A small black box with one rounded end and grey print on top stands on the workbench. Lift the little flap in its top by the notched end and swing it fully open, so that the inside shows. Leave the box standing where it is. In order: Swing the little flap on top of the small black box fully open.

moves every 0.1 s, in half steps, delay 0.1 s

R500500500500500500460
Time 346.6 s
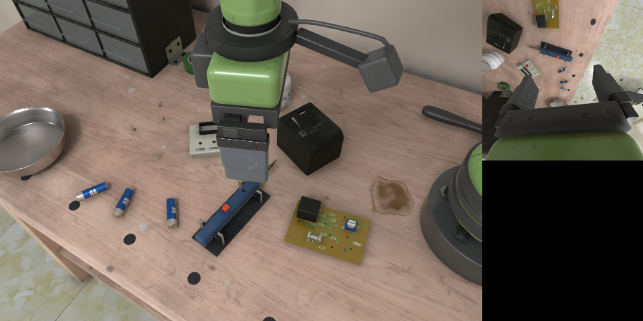C551 R500575317500600500482500402094

R503504514499504498460
R508510533499512496460
R517522562496524495460
R524532587495534493460
R529542607495540491477
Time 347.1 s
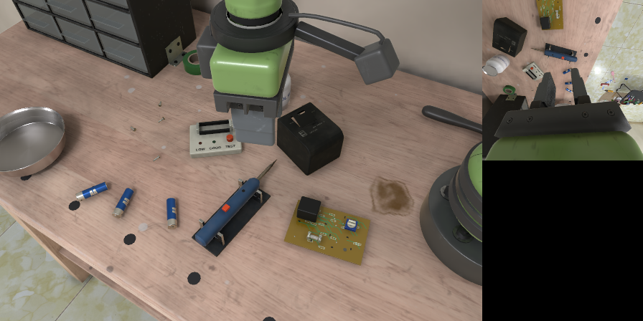C551 R502577322502600498475499403019

R532550618494546489500
R531558623494548489500
R532564625494550489500
R533570622494550489500
R532574620493550488500
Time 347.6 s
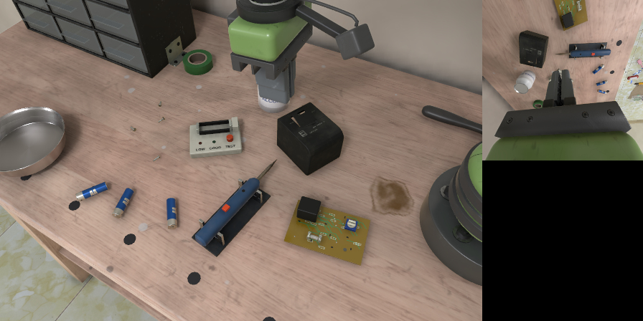C551 R508588345507599492446497416003

R529580613494548489500
R528582603496546489500
R523582585496540491500
R518578566496534491500
R511566545498526494500
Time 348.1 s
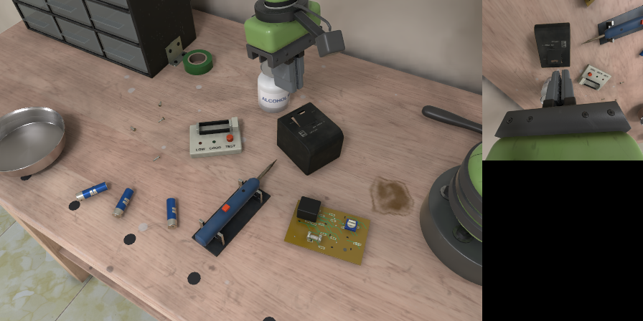C551 R514605367511598484421499438003

R507552529499518496500
R504534516
R501520508
R499510503500502500500
hold
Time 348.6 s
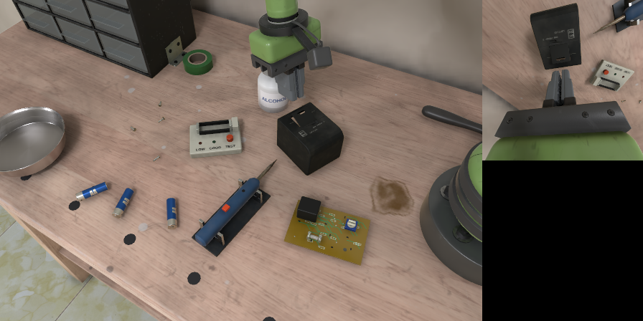C551 R514612371511598483417500445003

hold
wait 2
R501516497
R502532495
R502536495
R502530495
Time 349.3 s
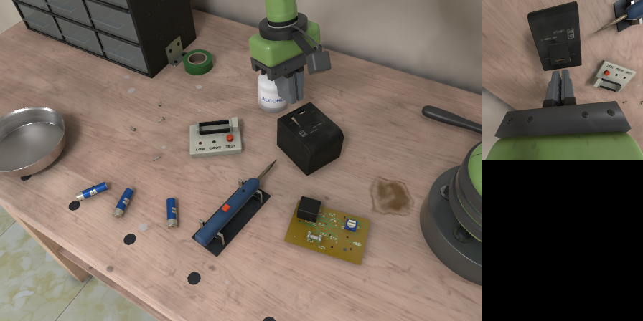C551 R514614370511598482416500445003

R502518495
R504508492
R505500492
R504494494
R504488494
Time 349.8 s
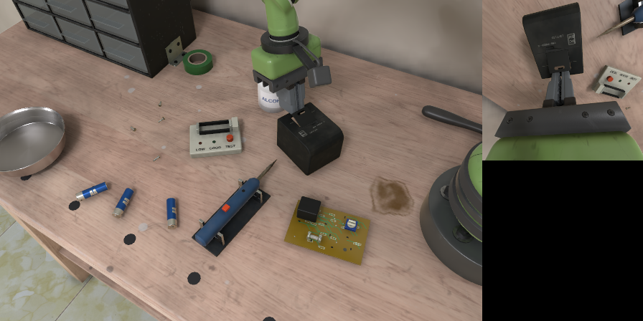C551 R515618369511598482416500445003

R506484493
R507482489
R508482486
R512482481
R517484477
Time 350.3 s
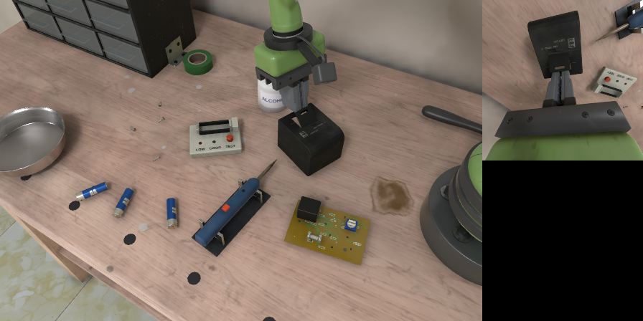C551 R516615368511598483416500445003

R518490474
R518496474
R513502478
R511504483
hold
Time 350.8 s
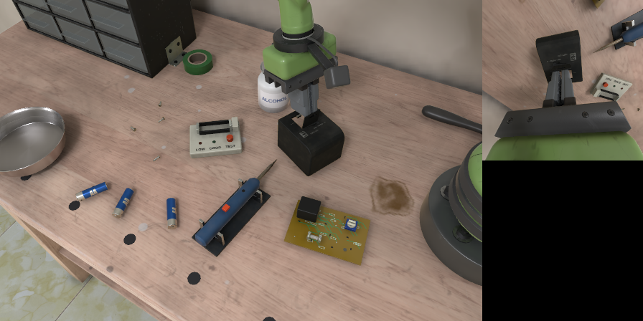C551 R519613363511598483416500445003

hold
hold
hold
R501502497
R503502497
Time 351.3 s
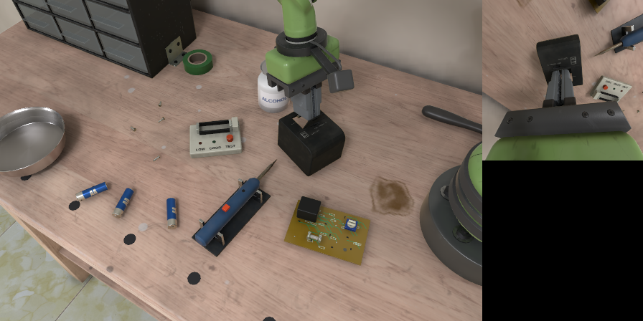C551 R520614362511598482416500445003

hold
hold
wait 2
R499502503
R497502503
R495500508
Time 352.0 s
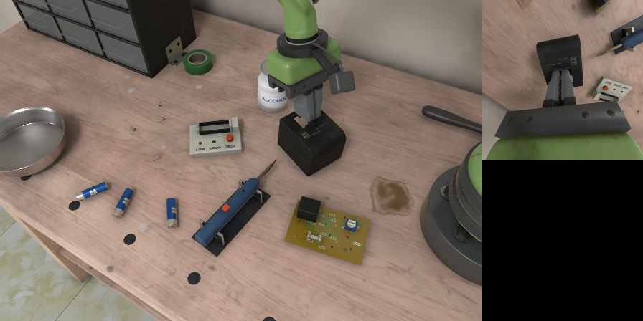C551 R520614361511598482416500445003

R493496509
R492488512
R492478512
R490458514
R489442517500500500540
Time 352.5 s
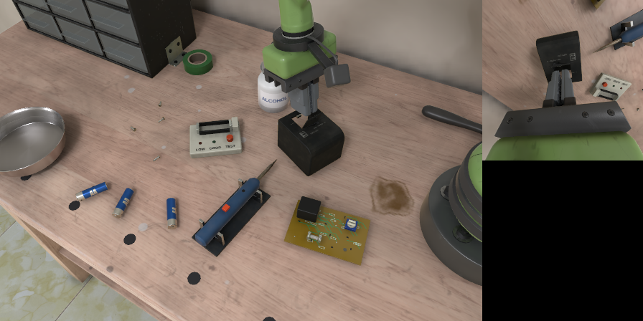C551 R519612363511598482416500445003

R488430519500500500540
R489430517500500500540
R492448512500500500540
R496472506500500500540
R499490503500500500524
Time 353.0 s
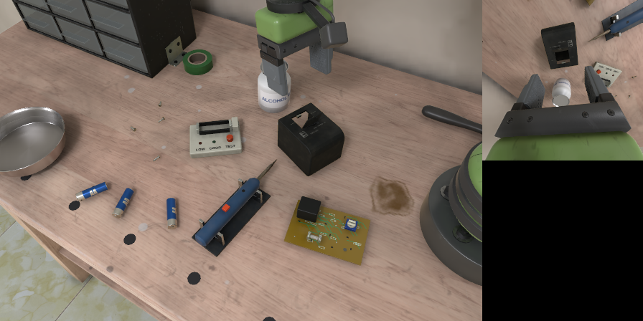C551 R517600366511598482416500445081

hold
hold
hold
hold
hold
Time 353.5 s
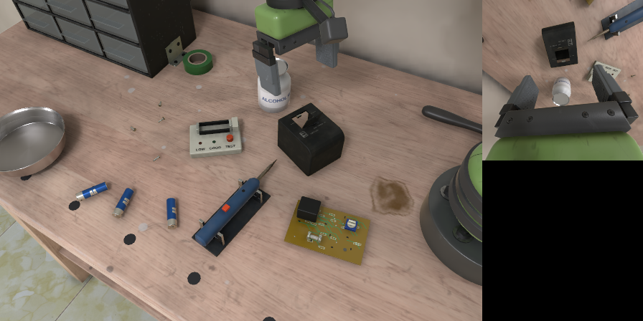C551 R517599367511598482416500445094

hold
hold
hold
hold
hold
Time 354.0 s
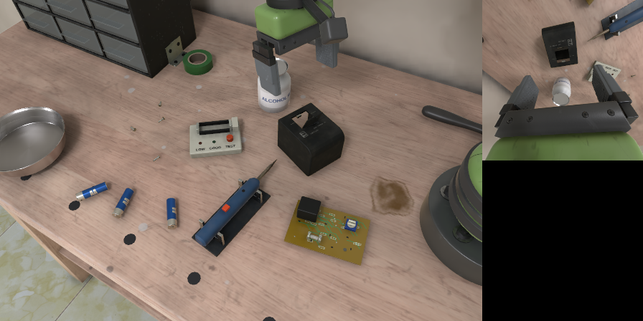C551 R517599367511598482416500445094

done
